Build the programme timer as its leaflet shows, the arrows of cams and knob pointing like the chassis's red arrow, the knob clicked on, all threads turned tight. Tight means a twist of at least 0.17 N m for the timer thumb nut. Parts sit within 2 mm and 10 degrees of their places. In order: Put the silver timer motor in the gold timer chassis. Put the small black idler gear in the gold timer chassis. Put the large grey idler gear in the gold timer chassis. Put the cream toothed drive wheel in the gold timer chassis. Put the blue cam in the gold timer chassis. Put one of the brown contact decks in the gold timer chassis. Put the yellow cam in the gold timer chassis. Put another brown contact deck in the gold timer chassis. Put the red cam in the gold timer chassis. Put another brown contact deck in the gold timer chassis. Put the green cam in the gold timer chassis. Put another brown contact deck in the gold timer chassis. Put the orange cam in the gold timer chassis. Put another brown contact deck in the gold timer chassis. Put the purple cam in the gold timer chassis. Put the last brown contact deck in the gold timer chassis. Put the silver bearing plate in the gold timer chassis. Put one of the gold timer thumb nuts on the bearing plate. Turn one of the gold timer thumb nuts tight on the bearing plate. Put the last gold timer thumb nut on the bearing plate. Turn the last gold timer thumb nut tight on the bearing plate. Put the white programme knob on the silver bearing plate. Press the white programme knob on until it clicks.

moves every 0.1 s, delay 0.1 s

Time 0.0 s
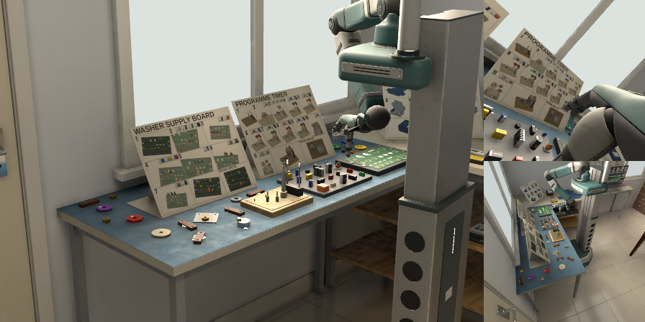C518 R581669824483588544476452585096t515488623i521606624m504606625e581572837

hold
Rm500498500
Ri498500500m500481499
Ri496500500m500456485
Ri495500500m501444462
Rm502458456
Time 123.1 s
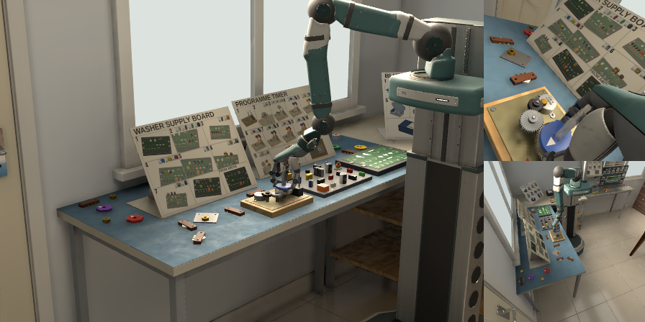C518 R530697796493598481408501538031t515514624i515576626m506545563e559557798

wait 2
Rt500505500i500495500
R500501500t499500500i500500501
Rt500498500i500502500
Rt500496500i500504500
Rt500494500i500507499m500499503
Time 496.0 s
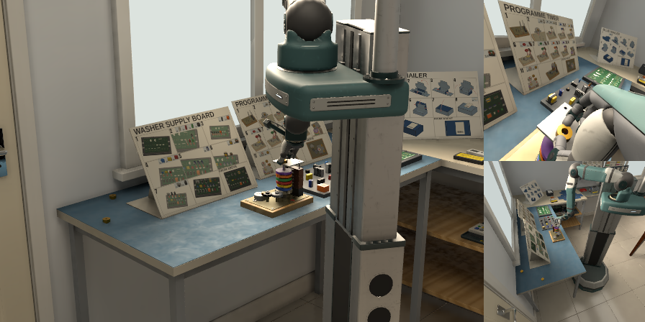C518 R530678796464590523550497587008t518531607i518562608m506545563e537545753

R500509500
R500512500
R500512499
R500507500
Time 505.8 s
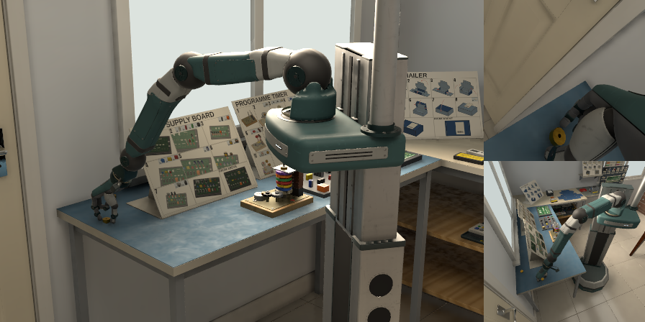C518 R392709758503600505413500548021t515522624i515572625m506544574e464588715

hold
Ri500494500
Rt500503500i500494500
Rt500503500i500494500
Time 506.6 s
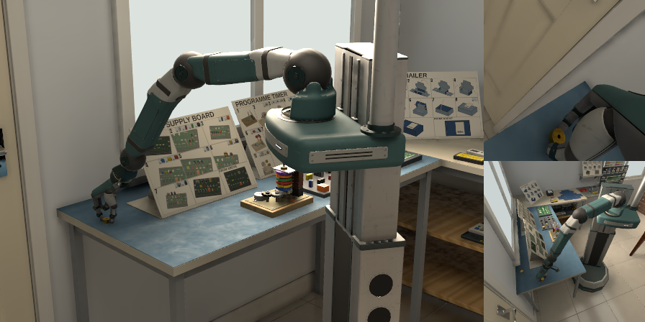C518 R392709758503600505413500548012t515526624i515562626m506544574e464588715

Rt501510497i501492497
R500499499m500500497
R500491500t500510498i501491498m500500497
R501482500m500500497
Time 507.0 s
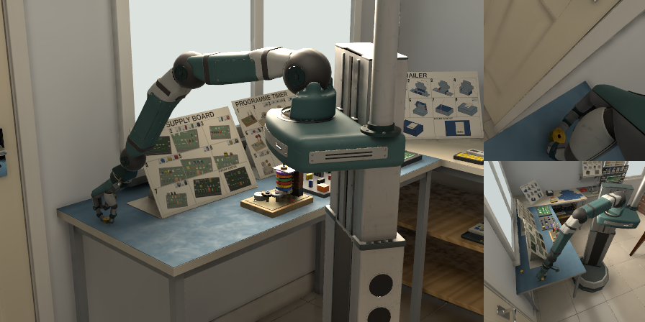C518 R392708758503600505412500548010t516528624i515562625m506544571e464586715

R506475498m500500497
R514473494
R529475487500501500500m500500497
R543478480
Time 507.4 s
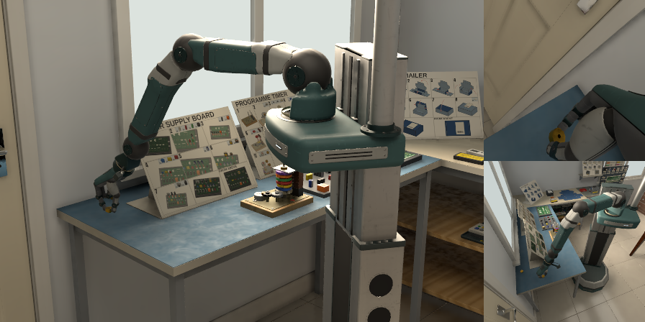C518 R396699756502600505413500549010t516528624i515562626m506544568e464576715

R553482476500502500500
R556485475499502499500m500500497
R557487475499503499500
R557486477499503499500
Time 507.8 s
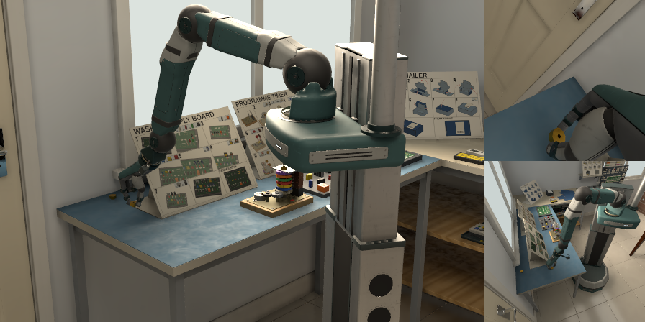C518 R418691746502600505414499551010t516528624i515562626m507544565e468557715

R557484490500506499500
R555481507500509499500
R549479525500512499500
R544478539500514499500
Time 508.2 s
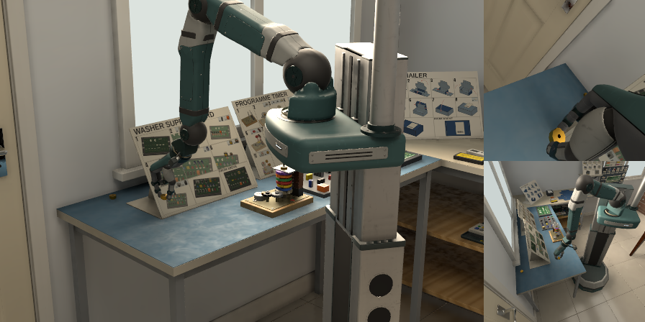C518 R442683744503600505420499559010t516528624i515562626m507544563e475545717

R544478544500514499500
R545478543500514499500
R546481537500514499500
R545484532500513500500
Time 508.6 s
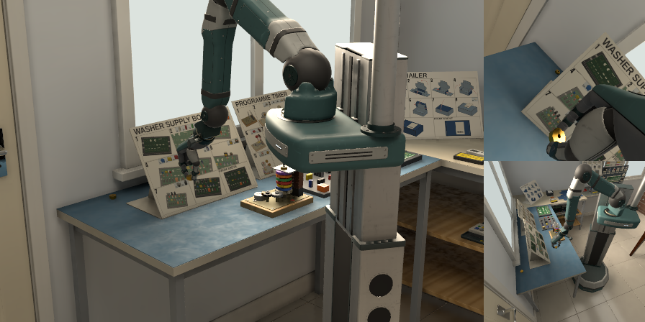C518 R460674761504600504433500575010t516528624i515562626m507544563e489536724

R538491522500510500500
R528496513500507499500
R516499506
R507500502
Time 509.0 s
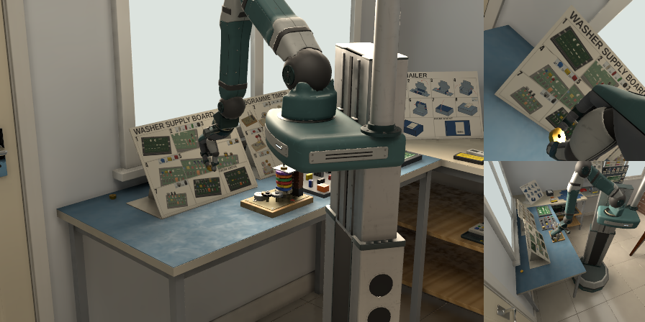C518 R473671768505600503444500583010t516528624i515562626m507544563e499532728

hold
hold
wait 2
B500500503
B500500514
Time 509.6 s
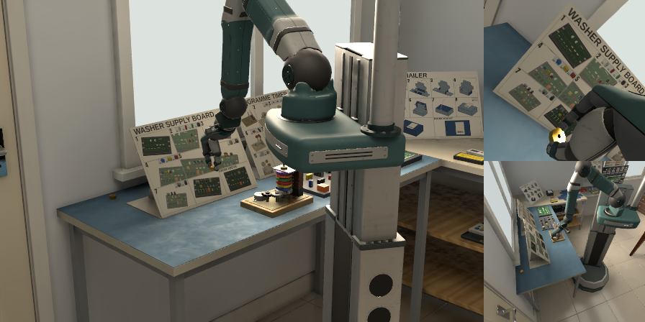C518 R474671768505600503444500583010t516528624i515562626m507544563e500532729

B500500530
B500500545
R499500499 B500500557
B500500566
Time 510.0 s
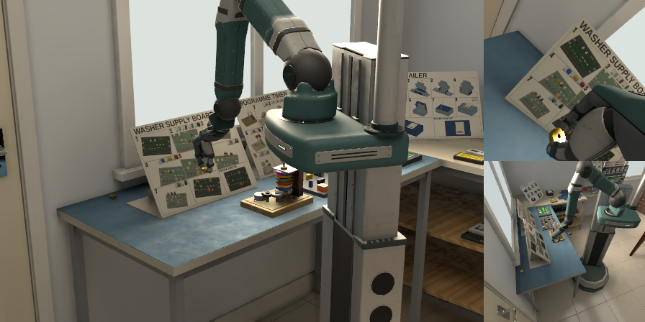C518 R467671762505600503438500578010t516528624i515562626m507544563e496532725

B500500571
R500499500 B500500573
B500500570
B500500564
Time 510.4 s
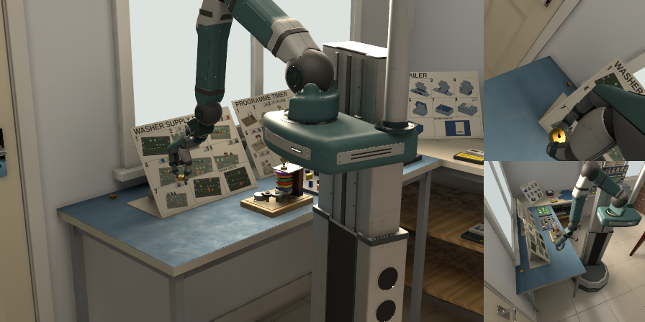C518 R450671743504600504423500564010t516528624i515562626m507544563e486532713

B500500555
B500500543
R500500500 B500500528
B500500512
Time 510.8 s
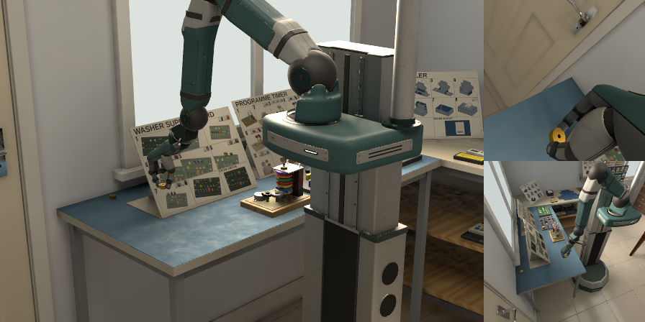C518 R439671726503600505413500550010t516528624i515562626m507544563e480532701

R500500501 B495500502
B484500499
B471500499
B460500499
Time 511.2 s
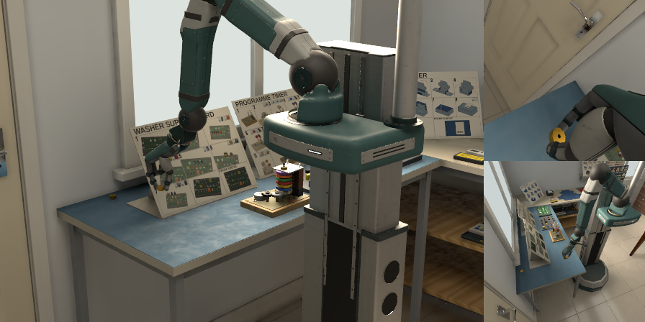C518 R440671725503600505412501548010t516528624i515562626m507544563e482532702

B451500499
R500500500500500501500 B443500500
B438500500
B434500500
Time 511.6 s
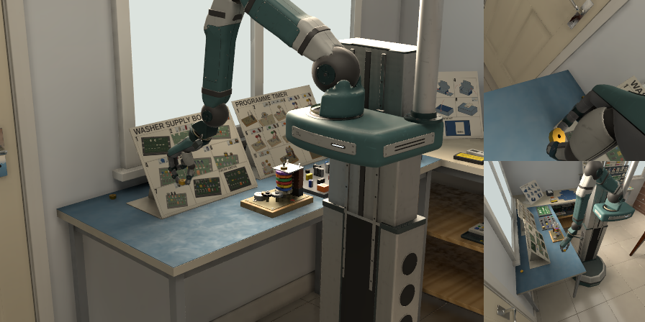C518 R456671738503600505413500549010t516528624i515562626m507544563e497532714

B433500500
B435500500
B440500500
B447500499
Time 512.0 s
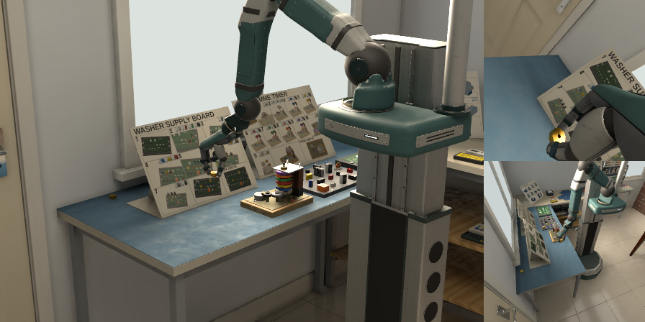C518 R478671756502600505413500549010t516528624i515562626m507544563e519532732

B455500499
B465500500
B477500500
R499500499 B489500500
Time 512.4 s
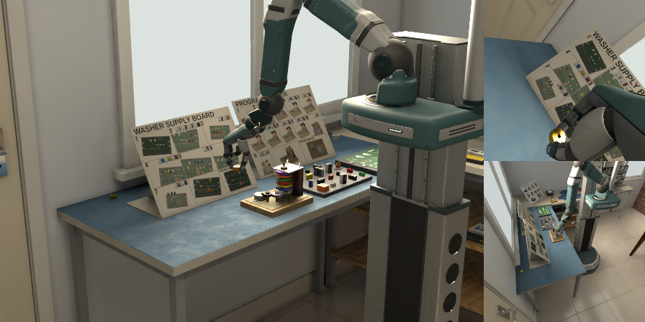C518 R494671768502600505413500549010t516528624i515562626m507544563e535532744

hold
hold
hold
hold
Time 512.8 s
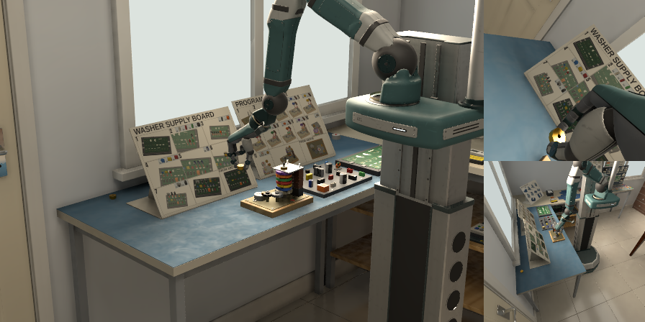C518 R495671770503600505413500549010t516528624i515562626m507544563e537532746

hold
hold
R507500511500503500500
R517500524500507500500
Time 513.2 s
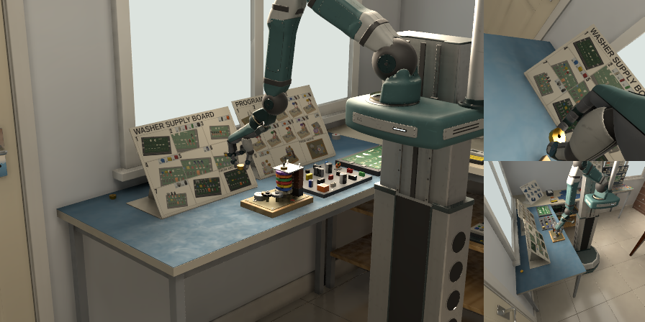C518 R495671770503600505413500549010t516528624i515562626m507544563e537532746

R529499538500512500500
R537499547500515500500
R544500551500516500500
R549500550500517500500
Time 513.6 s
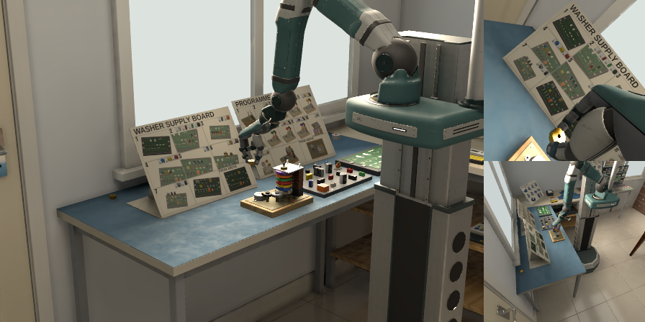C518 R508671786503600504423500564010t516528624i515562626m507544563e546532757

R552499547500516500500
R550499541500515499500
R541500531500512500500
R530500521501508500500
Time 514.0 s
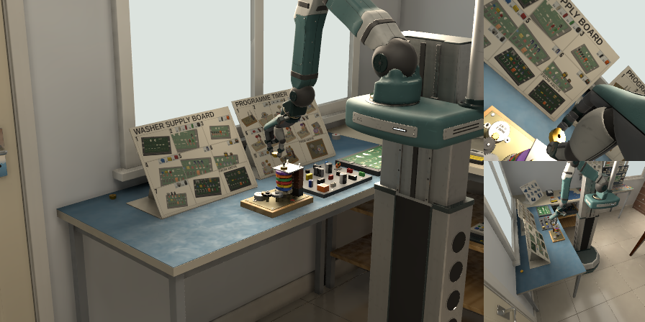C518 R526671802504600503438500578010t516528624i515562626m507544563e555532765

R517500511501504500500
hold
R502500501500500499500
hold
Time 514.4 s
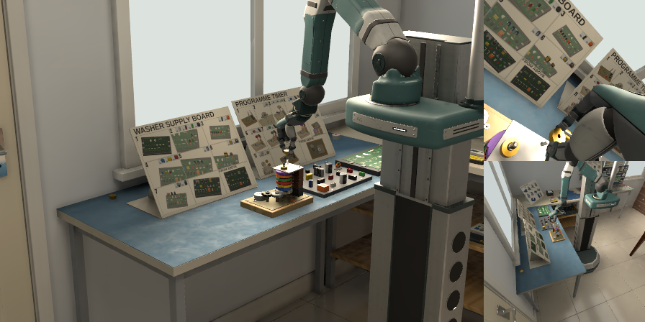C518 R534671808504600503444500583010t516528624i515562626m507544563e560532768

R501499501
R501500501
R500504500
R500509500
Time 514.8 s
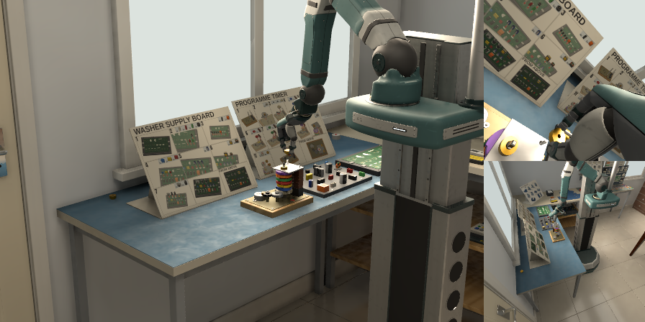C518 R534671808505600503444500583010t516528624i515562626m507544563e560532768

R500510500
R500508500
R500504500
hold
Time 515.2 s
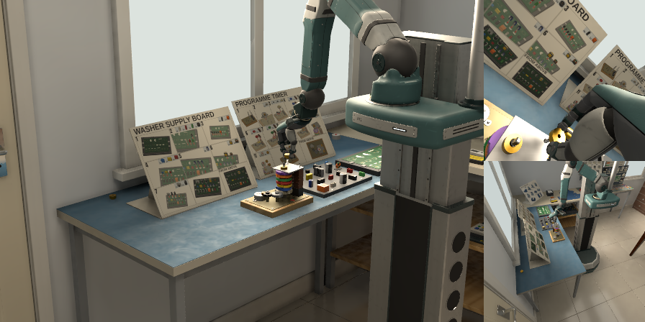C518 R534675808505600503444500583010t516528624i515562626m507544563e559535770

hold
R500502500
R499504499501500501500
R499505499
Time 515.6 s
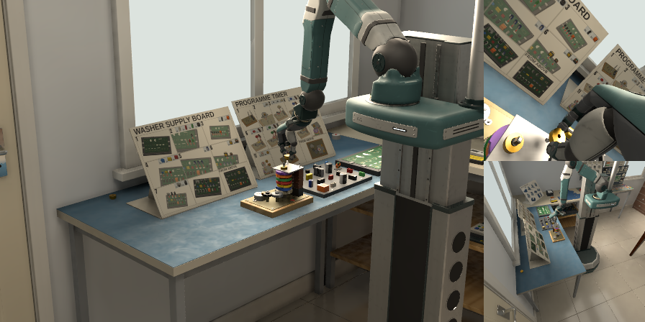C518 R534675808505600503444500583010t516528624i515562626m507544563e559536770

R500504499
R500502500
hold
hold
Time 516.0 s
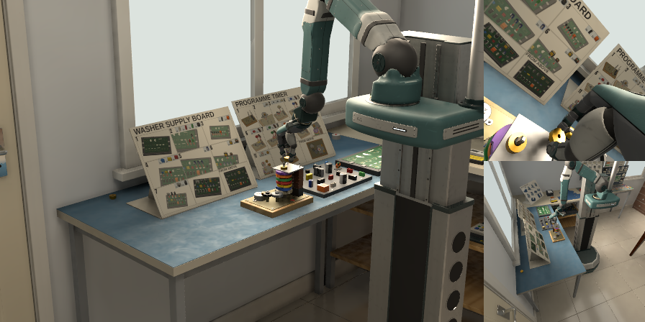C518 R534677808504600504444499583010t516528624i515562626m507544563e558537771

R500501500499500500500
R500503500499500499500
R501505500499500499500
R500505500
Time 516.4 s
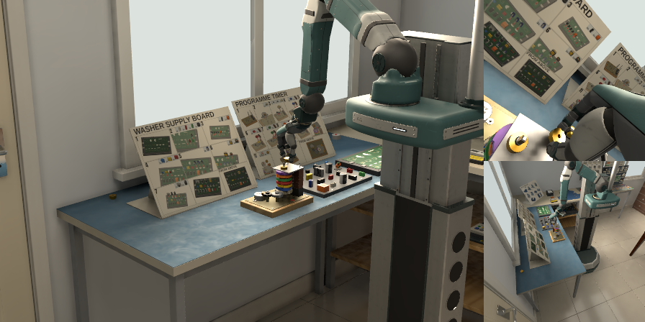C518 R534678808505600503444500583010t516528624i515562626m507544563e558538771

R500503500
hold
hold
Rt500504499i501495499
Rt501500500i500500501
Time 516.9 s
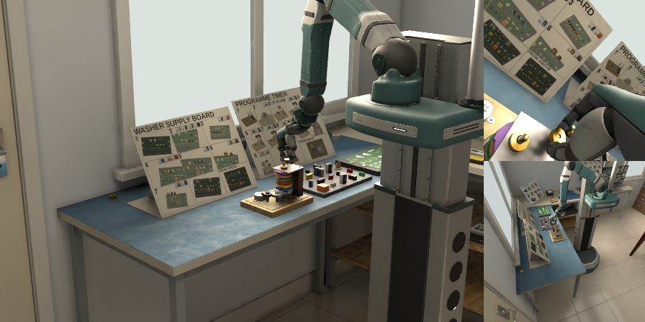C518 R534678808505600503444500583011t515528624i515563626m507544563e558539772

Rt500498500i500502500
Rt500496500i500504499
Rt500491500i500510499m500500502
Rt500493500i500510499m500497504
Rt500497500i500506500m500499507
Rm500499507
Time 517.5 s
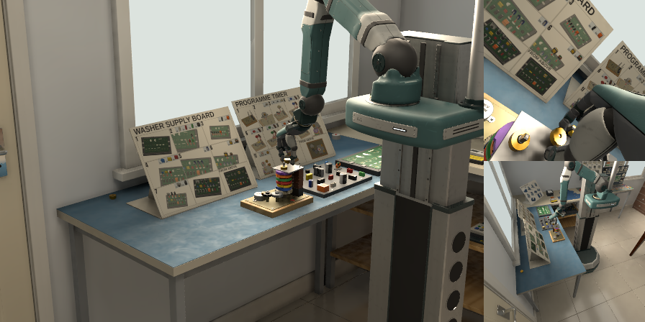C518 R534679808505600503444501583022t515521624i515571625m507543565e558539772

R500500501500502501500t500501500m500501506
R500500502499504503500i500499500
R499500503498505503500m500501502
R499500503498505503500
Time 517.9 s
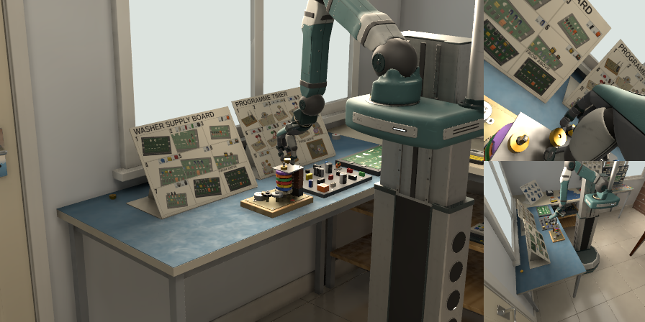C518 R534679808503600502446500584022t515521624i515573625m507543573e558539772

R500501502499504503500
hold
hold
hold
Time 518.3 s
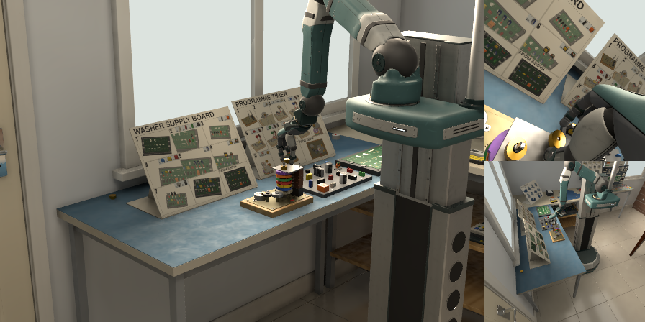C518 R533679809500600500451500587022t515521624i515572625m507543574e558540773

R498499503
R496498506499500499500
R491498504499498499500
R486499502500497500500t500503500
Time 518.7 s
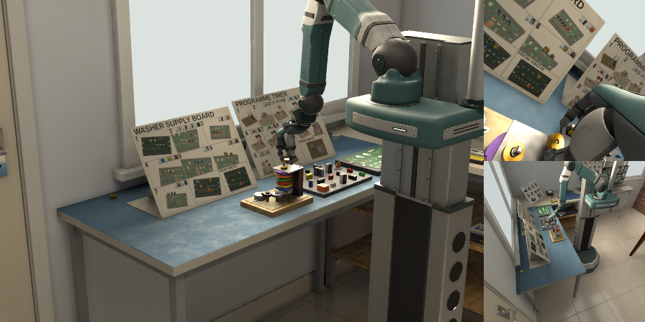C518 R533679810500600499451501587026t515517624i515572625m507543574e558540772

R486499504t501506500
R489499508t502509500
R494500513t501511499
R500500515501501500500t499512499
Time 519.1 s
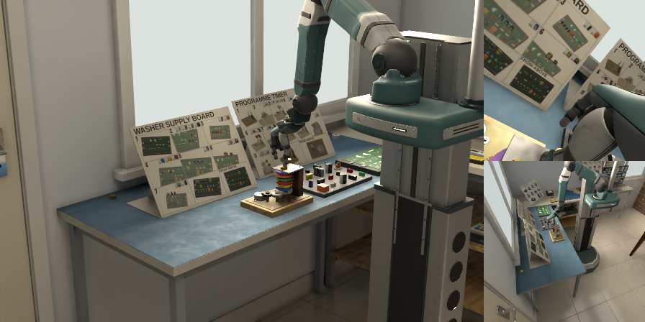C518 R528679812500600499449501586027t518516625i515572625m507543574e557540772

R507500514501503500500t496510498
R512499510500503500500t491509498
R515500504500503500500t488504499
R515500497500502500500t490498500
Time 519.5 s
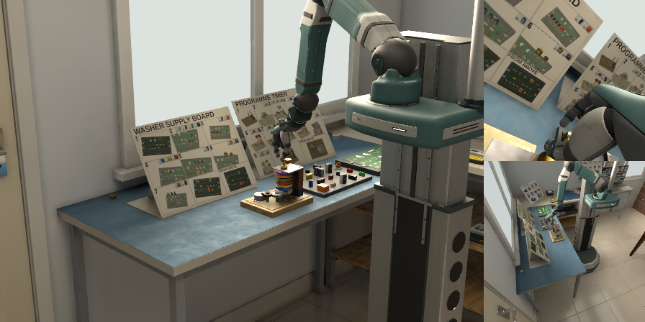C518 R531678817500600499452501588013t518530623i515572625m507543574e559541773

R510500491t494496501
R504500489t497494501
R498501488500498500500t502494501
R493500488500497500500t505494501
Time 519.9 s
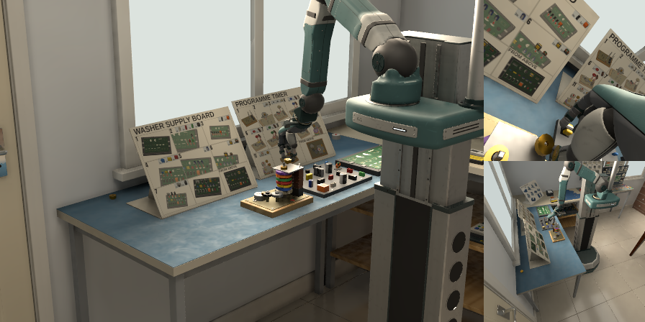C518 R534679814500600500453500588016t509527623i515572625m507543574e560540774

R488500491500496500500t508494501
R485500496500497500500t511497501
R485500503500498500500t511502501
R488500509t508506500
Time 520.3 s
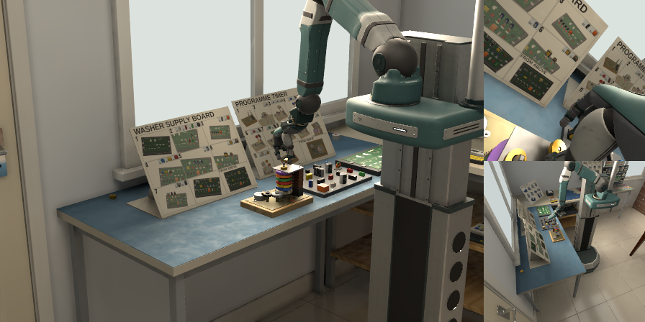C518 R530679810500600500449501586029t514514625i515572625m507543574e557540772

R494500512t504508500
R501500513500502500500t500508499
R508499512500503500500t498506499
R512500510500503500500t494506499
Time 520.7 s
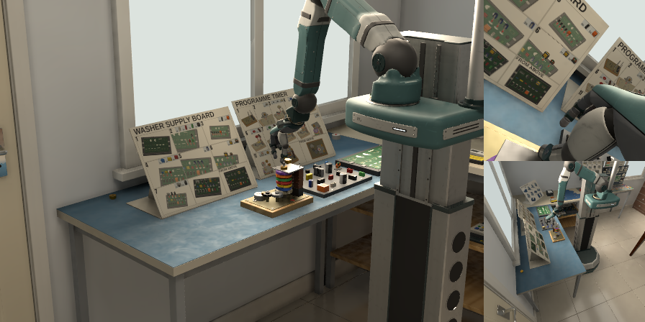C518 R528679815500600499450501587022t525521625i515572625m507543574e557541772

R515500505500503500500t492502500
R515500497500502500500t490497501
R511501490t490493501
R506501487t491490501
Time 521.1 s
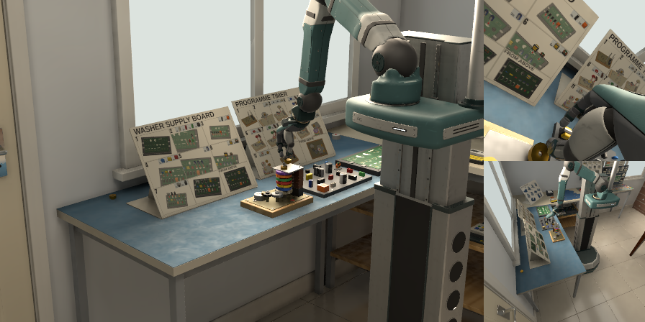C518 R534678816500600500454500589012t518531623i515572625m507543574e560540774

R499502485500498500500t495488501
R493501486500497500500t499488501
R488501490500496500500t503490501
R485500496500497500500t507495501
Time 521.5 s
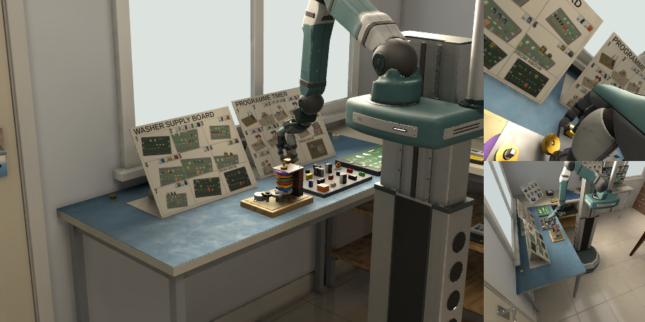C518 R533679811500600500451500587024t507519623i515572625m507543574e559540773

R486500502500498500500t508500501
R489500508500499500500t509505501
R494500512500500500500t507508501
R500500514500502500500t504512500
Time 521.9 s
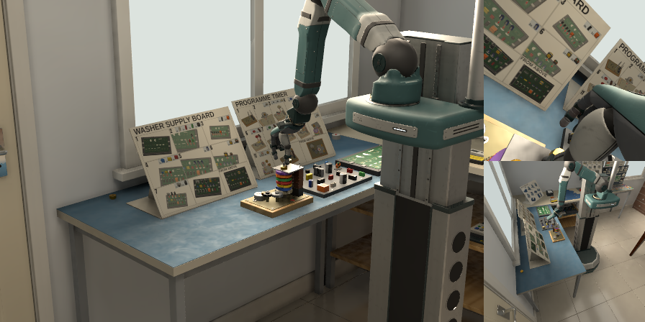C518 R528679812501600499448501586033t516510625i515572625m507543574e556540772

R506500514501503501500t499514499
R511500511501503500500t495514499
R514500506500503500500t490514499
R514499502501502500500t485514499
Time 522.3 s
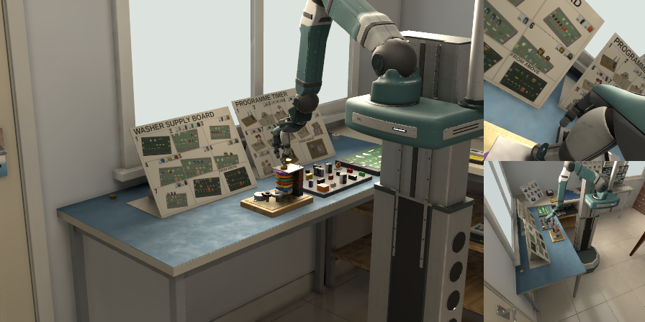C518 R531679816500600499452501588028t533515624i515572625m507543574e558541773

R511499497t478514499
R507499492t472511499
R501500489500497499500t467507499
R495500489500496499500t464502499
